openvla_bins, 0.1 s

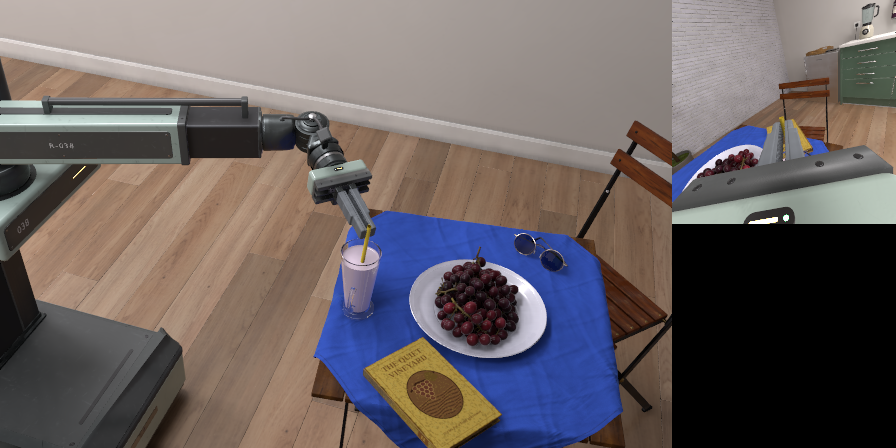R 53 9 1307, 39 74 -54, -91 23 -34, 7. Camera 1743, 4 -78 -63

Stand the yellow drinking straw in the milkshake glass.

128 128 128 128 128 128 92
